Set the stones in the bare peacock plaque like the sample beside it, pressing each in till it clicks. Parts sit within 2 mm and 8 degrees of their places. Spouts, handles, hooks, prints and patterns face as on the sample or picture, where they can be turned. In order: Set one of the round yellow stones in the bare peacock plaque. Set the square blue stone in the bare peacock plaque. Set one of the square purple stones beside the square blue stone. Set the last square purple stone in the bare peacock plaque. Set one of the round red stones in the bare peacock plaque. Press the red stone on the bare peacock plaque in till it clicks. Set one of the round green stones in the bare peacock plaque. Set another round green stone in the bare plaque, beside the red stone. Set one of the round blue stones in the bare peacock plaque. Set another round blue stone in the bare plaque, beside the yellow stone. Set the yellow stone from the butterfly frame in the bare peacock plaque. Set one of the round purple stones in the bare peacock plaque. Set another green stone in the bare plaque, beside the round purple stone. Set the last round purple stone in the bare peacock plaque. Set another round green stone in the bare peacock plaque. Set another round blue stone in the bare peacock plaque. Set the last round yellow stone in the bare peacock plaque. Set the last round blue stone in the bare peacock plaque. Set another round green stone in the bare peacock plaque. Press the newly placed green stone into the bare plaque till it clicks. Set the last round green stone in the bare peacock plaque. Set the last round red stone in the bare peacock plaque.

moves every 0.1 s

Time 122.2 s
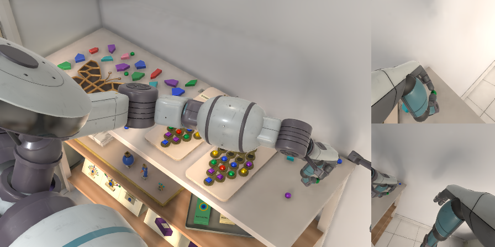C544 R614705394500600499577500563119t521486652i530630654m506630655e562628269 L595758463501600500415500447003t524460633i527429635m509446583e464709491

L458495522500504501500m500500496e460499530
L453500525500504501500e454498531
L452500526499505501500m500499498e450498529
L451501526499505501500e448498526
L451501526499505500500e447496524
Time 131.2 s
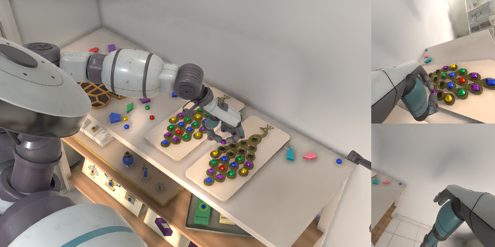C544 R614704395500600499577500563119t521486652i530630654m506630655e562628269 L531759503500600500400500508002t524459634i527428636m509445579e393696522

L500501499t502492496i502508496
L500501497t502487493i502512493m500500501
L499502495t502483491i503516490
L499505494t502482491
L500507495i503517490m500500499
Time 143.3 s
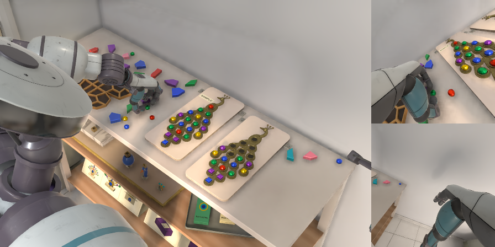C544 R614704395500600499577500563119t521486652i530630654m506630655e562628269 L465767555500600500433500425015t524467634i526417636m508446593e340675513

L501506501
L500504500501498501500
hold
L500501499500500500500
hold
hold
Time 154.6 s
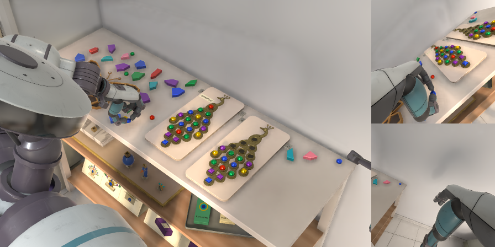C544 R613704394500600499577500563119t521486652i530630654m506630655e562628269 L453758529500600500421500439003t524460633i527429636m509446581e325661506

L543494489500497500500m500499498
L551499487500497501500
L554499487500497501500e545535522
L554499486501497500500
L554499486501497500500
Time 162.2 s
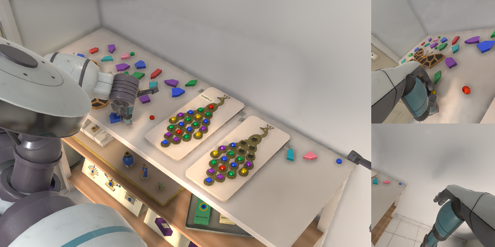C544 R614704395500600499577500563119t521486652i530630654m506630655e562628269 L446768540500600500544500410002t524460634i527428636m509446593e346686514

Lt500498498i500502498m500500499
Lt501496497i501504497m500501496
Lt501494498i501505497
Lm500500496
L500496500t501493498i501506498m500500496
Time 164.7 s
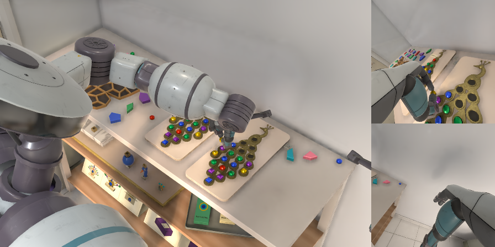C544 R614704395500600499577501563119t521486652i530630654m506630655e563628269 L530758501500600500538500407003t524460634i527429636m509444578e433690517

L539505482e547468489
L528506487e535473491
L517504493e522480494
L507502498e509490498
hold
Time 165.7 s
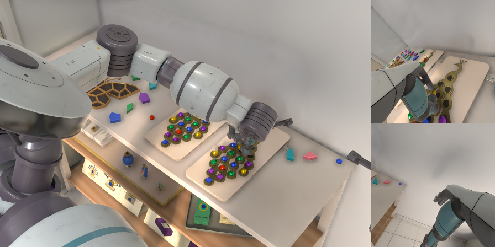C544 R614704395500600499577500563119t521486652i530630654m506630655e563628269 L543760497500600500537500407003t524460634i527428636m509444578e451678512

L505506501t501489495i502510495
L503507501
L501506501
L500505500
L500505500
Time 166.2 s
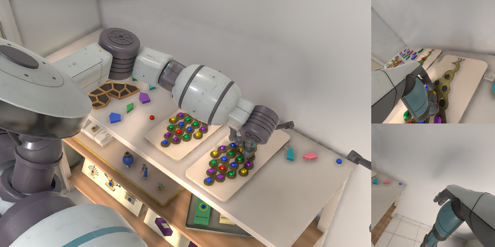C544 R614704395500600499577500563119t521486652i530630654m506630655e562628269 L544764497500600500537500407003t524460634i527428636m509444578e452680511

L500506500
L500507500
L500509500
L500510500
L501511499
hold
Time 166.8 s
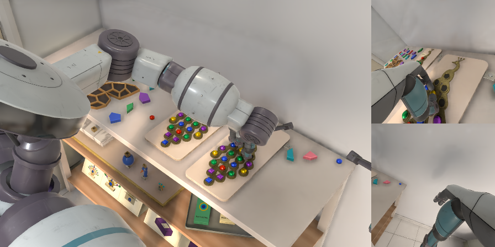C544 R613704394500600499577500563119t521486652i530630654m506630655e563628269 L544765497501600500537500407003t524460633i527428635m509444578e452681511

hold
L501507500t501492497i501508497
L501503500t500497499i500503499e501497500
L501494499t500501500i500499500
L503485499500501500500
L511481498501501499500t500502500
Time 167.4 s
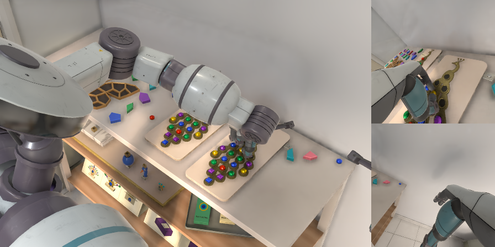C544 R614705395500600499577501563119t521486652i530630654m506630655e563628269 L545762497500600500537500407004t524460633i527427635m509444578e452679511

L519485496501502498500t500504500i499494500m500501505
L532493494501503496500t500507500i499491500m500500507e520496489
L543499494501504494500t500506501m500500507e525498485
L549501492502505493500t500503500i499495500m500500508e528501481
L550501492503505492500e528502480
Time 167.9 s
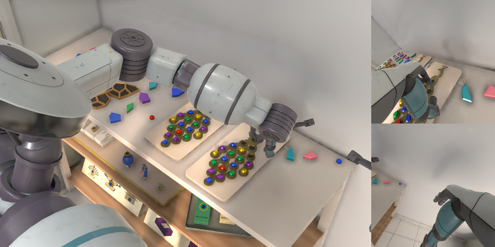C544 R614705395500600499577501563119t521486652i530630654m506630655e562628269 L563758494508600502531499405015t524467633i526418635m509445587e463677504

L550500491502505492500i500499500m500501506e527502479
L550500492502505492500e526504478
L550499492502504491500e526503477
L550501492502505491500e526504476
L550501492503505491500e525504474
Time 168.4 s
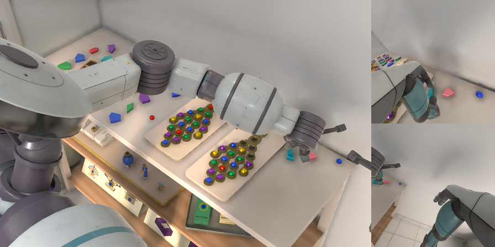C544 R614704395500600499577500563119t521486652i530630654m506630655e563628269 L591758489522598503522498403014t524467633i526417635m509446593e478679491

L550501492503505492500e526505471
L549502492502505492500e525506469
L546504492502504492500e523508468
L538508494502503493500e519509471
L527513495502503494500e513516477
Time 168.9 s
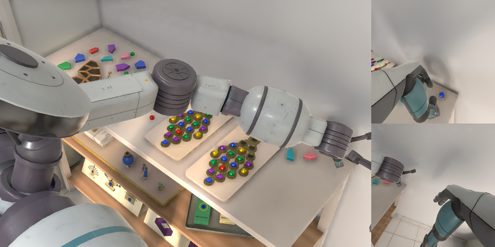C544 R614705395500600499577500563119t521486652i530630654m506630655e563628269 L616760485534594504515499401015t524467633i526417635m509446593e492682474

L515513498e505517486
L505510500e500514494
hold
hold
L500500500
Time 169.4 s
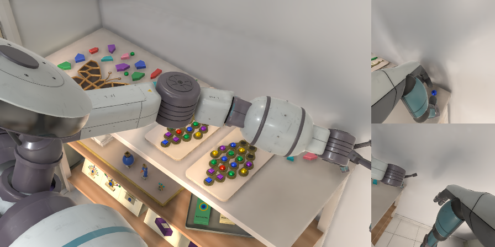C544 R614704395500600499577500563119t521486652i530630654m506630655e562628269 L620763485537593505513500401015t524467633i526417635m509446593e493688470

hold
hold
hold
L501500499499500500500
L502500497
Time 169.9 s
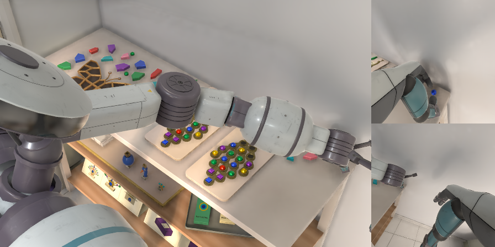C544 R614704395500600499577500563119t521486652i530630654m506630655e563628269 L621764484537593504513499401015t524467633i526417635m509446593e493688470

L503500494498501500500
L504501492497501499500
L504503493497501499500
L503505495
L502505498
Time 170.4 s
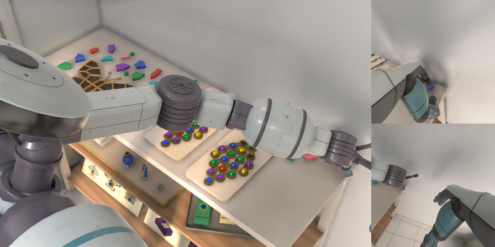C544 R614704395500600499577500563119t521486652i530630654m506630655e563628269 L622765481538593500512495401015t524467633i526417635m509446593e494689468

L501505499
L500503500
hold
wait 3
L498502498
L496503497
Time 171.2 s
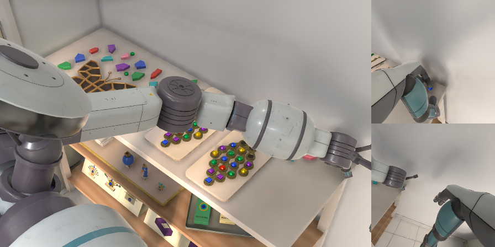C544 R614704395500600499577500563119t521486652i530630654m506630655e562628269 L622766481538593500512496401014t524467633i526418635m509446593e494690468

L492503494
L489503492i499499501
L487503491
L487503490e492499511
L487503489
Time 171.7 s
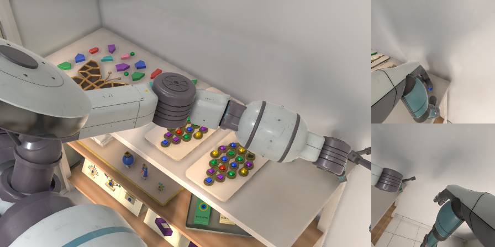C544 R614704395500600499577500563119t521486652i530630654m506630655e563628269 L617766476538592501511496401014t524467633i526418635m509446593e490690473

L488503490i499499502
L491503492
L495502496
L498500498i499498501
L499498500i499498501
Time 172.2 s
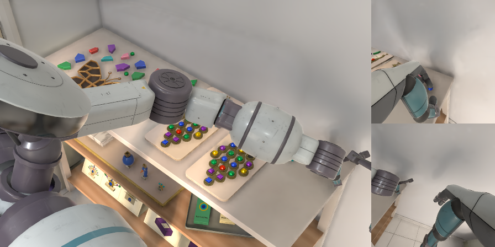C544 R613704395500600499577500563119t521486652i530630654m506630655e562628269 L612766473538592501512496401014t524467633i526418635m509446593e488690476

L500495500499501500500
L500493501499502501500
L500494502500504503500i500501499
L500498503501507505500
L500500504502510508500
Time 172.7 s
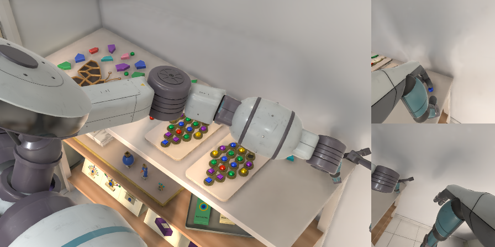C544 R614704395500600499577500563119t521486652i530630654m506630655e562628269 L612764474534594498505496400015t524467633i526417636m509446593e487688478

L500499506503513510500e502489502
L500498506503514510500e502488502
L500499506503514510500e502491501
L500500505502514510500e502493500
L500500505502514510500e501493500
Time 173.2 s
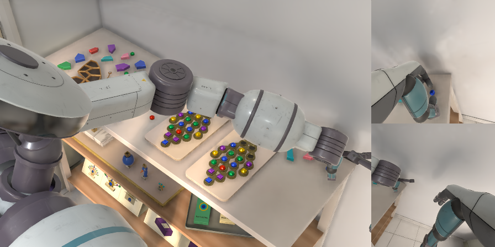C544 R614704395500600499577500563119t521486652i530630654m506630655e562628269 L611764477515599498480501402015t524467633i526417635m509446593e489683478

L500499505502514510500
L500500505503512509500
L500500503502509506500
L500500502501506504500
hold
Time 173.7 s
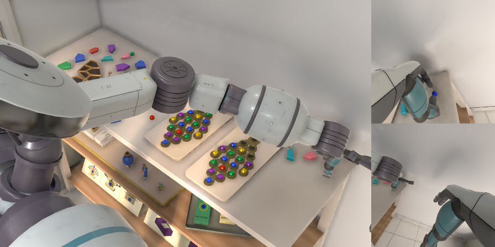C544 R614705395500600499577500563119t521486652i530630654m506630655e563628269 L611764479500600500461500408015t524467633i526417635m509446593e490681477

hold
hold
L500503501500504500500t500497501i500504500
L500506502500507500500t501496500i501505500
L500508503500506500500i501505500
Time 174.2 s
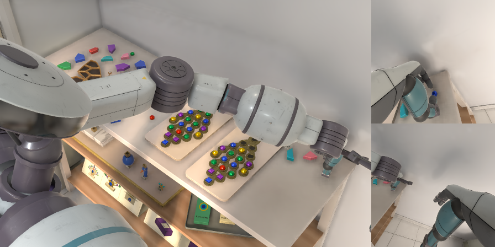C544 R614704395500600499577500563119t521486652i530630654m506630655e562628269 L611765479500600500456500410011t524464633i526420635m509446593e489682478

L501508502500505500500t500497500i500505500
L501507501i500505500
L500505500t500498500i501505500
L500503500t500498500i501505500
Lt500497500i501505500
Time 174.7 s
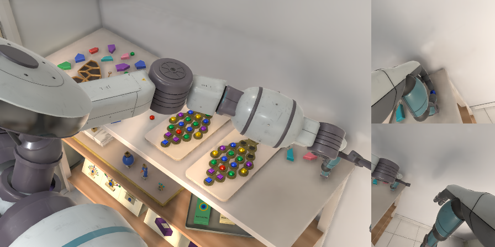C544 R614704395500600499577500563119t521486652i530630654m506630655e562628269 L611768480500600500452500412004t524461633i527428635m509446593e488683479

L500501500t500496500i500505500
Lt500499499i500501499
Lt500497498i500503498m500500497
Lt501496497i501503497m500501496
Lt501494498i501506498
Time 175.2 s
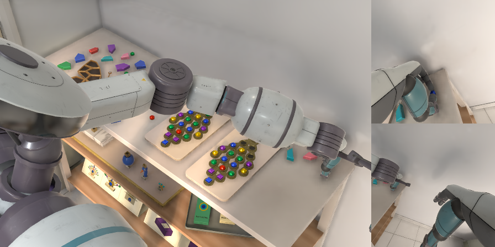C544 R614704395500600499577500563119t521486652i530630654m506630655e562628269 L611768480500600500452500412003t524461633i527429636m509446590e488683479

L500497500m500500496
L500493500t501493498i501507497m500500496
L499486500m500500496e499489505
L496480501500501500500m500500496e496485510
L488478503500502500500e488485519
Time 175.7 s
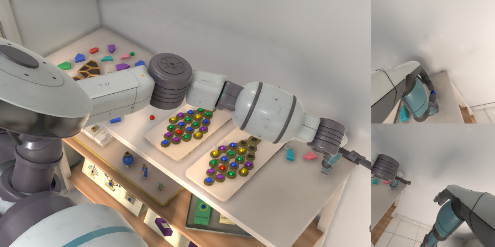C544 R614704395500600499577500563119t521486652i530630654m506630655e562628269 L610762480500600500451500413003t524461634i527429636m509446584e487679481

L478482505500502500500m500500496e480487526
L466489508499503500500e470490534
L457494511499505501500m500499497e462491539
L450499512499506501500e456493540
L447500511499506501500e454494538
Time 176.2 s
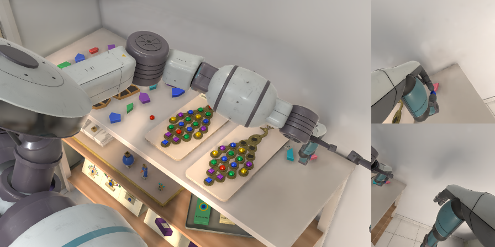C544 R614705395500600499577501563119t521486652i530630654m506630655e562628269 L591757484500600500445501416003t524461634i527429636m509445580e470674500

L447499511499506501500m500499499e452494535
L447501511499506501500e453495531
L448500512500506500500e452494528
L448502511500506501500e451495525
L453505510499505501500e455498520
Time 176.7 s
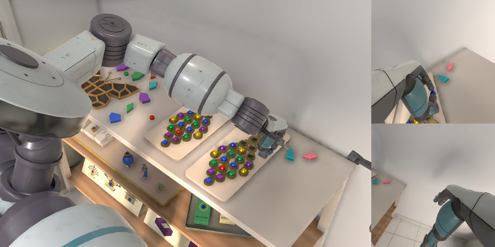C544 R614704395500600499577500563119t521486652i530630654m506630655e562628269 L563757491501600501436501423003t524461634i527429636m509444579e444671516

L460507509499504501500e462499515
L472507506499503501500
L483505503499502501500
L493502501
L498501501
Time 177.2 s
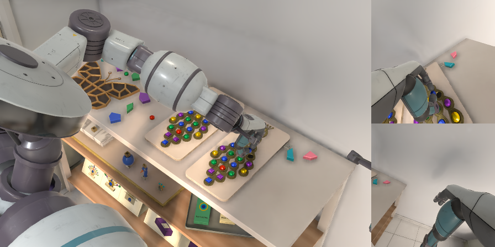C544 R614704395500600499577500563119t521486652i530630654m506630655e562628269 L550759493500600500432500426003t524461634i527429636m509444579e431671521

hold
hold
L502501498t500492496i501507496
L504503497t501489495i502509495
L505505496i502510495
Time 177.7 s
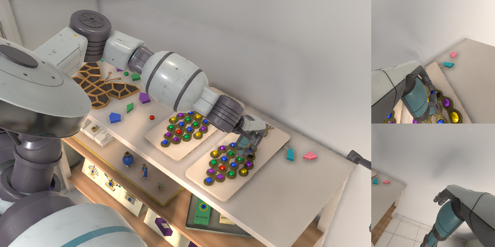C544 R614704395500600499577500563119t521486652i530630654m506630655e562628269 L550760493500600500432500426003t524461634i527429636m509444579e432672521

L504506497
L503506498
L501506500
L500506500
L499506500
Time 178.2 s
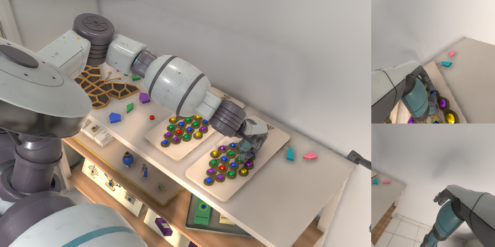C544 R614704395500600499577500563119t521486652i530630654m506630655e562628269 L552763492500600500432500426003t524461634i527429636m509444579e434674520

L500506500
L500507500e502501499
L500509500e502501499
L500511500
L499512500
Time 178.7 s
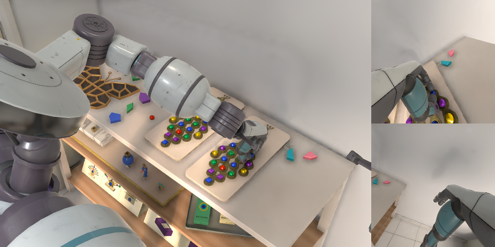C544 R613704394500600499577500563119t521486652i530630654m506630655e563628269 L552765492500600500433500426004t524461633i527429635m509444579e434674520

L500512500
hold
hold
L500508500t501494498i501505498
L500503500t501500500i500501500
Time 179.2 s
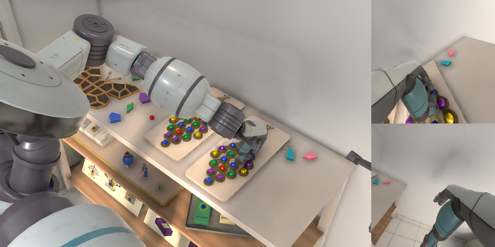C544 R613704394500600499577500563119t521486652i530630654m506630655e563628269 L552765492500600500433500426004t523461633i527429635m509444579e434674520

L500494500t500501500i500499500
L498485501
L493481508500498500500t500502500i500498500e491487505
L486486517500497500500t500504500i499493500m500501505e485488506
L478493529500495500500t500507501i498490500m500500507e475493508
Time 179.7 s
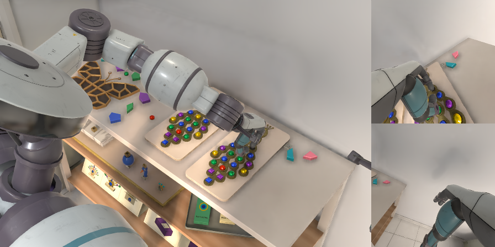C544 R614704394500600499577500563119t521486652i530630654m506630655e562628269 L549759496500600500434500425007t524464633i527427635m509445580e430670522

L472498538500493500500i498491500m500500507e467496509
L469501541500493500500t500502500i499495500m500500507e466497508
L469499542500493500500m500501506e465496507
L469500542500493500500t500498500m500501505e465496506
L469500541500492500500m500500503e468498504
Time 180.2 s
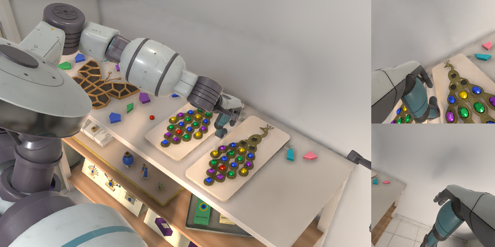C544 R614704395500600499577500563119t521486652i530630654m506630655e562628269 L533758518500600500444500417015t524468633i526418635m509446591e411668526

L469500541500492500500e469497503
L469500542500493501500e470497502
L468501542500493501500e469496502
L468500542501492500500e471497501
L469500541501492500500e473498500
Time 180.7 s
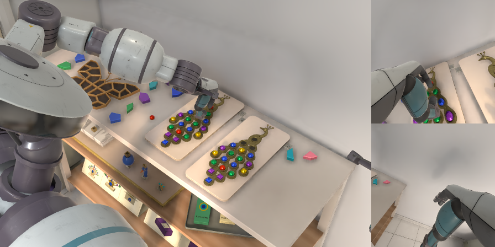C544 R614705395500600499577501563119t521486652i530630654m506630655e563628269 L516758541500600500457500410015t524467633i526418635m509445592e395667528

L470499541500493500500e475497499
L469501541500493500500e476497499
L468501542500492500500e477498498
L468501541500492500500e480498498
L469499542501493500500
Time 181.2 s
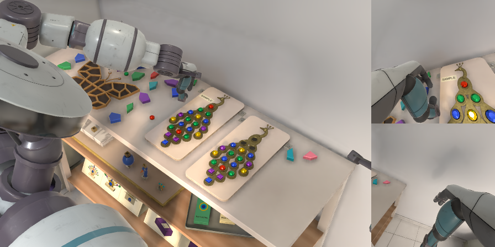C544 R614704395500600499577500563119t521486652i530630654m506630655e562628269 L499758563501600500470500404015t524467633i526418635m509445592e382665527

L468502541500493501500
L469500541500492500500
L469500542501492500500e488498498
L469500542501493500500e489497498
L469499542501493500500e492498499
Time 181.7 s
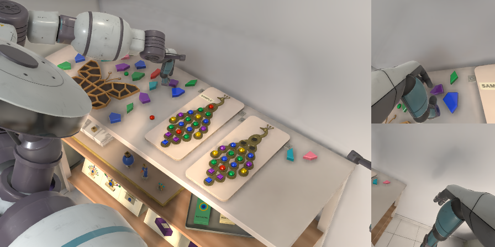C544 R614704395500600499577500563119t521486652i530630654m506630655e562628269 L482758586500600500484500401015t524467633i526418635m509445592e374665526

L469500541500492500500
L469500541500492500500
L468500541501493500500
L469500542501493500500e498500499
L469500542501492500500e503500501
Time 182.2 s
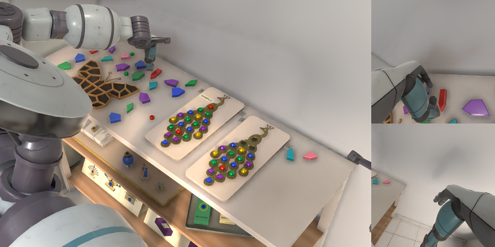C544 R614704395500600499577500563119t521486652i530630654m506630655e562628269 L465758609500600499498499400015t524467633i526418635m509445592e371665525

L470500541501493501500e505501501
L469501541501493501500e506503501
L470500542501492500500e508503500
L470503539500493500500e513504502
L476508531501494500500
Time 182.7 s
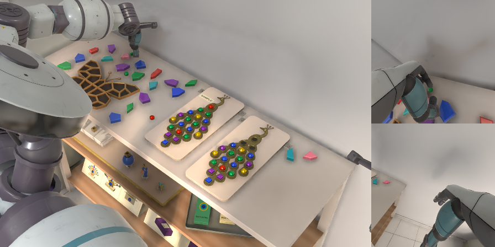C544 R614704395500600499577500563119t521486652i530630654m506630655e562628269 L449759632500600499512499401015t524467633i526418635m509445592e376667526

L483513523501496500500
L492513512501498500500
L497510504
hold
hold
